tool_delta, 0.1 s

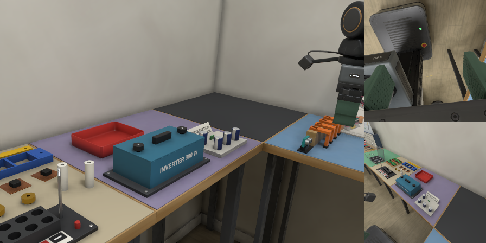R 360 179 668, 0 100 0, 45 0 89, 94. Base. Camera 378, 2 32 95, 100 -7 0

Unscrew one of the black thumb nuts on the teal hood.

R502500501500500500500 B531499464
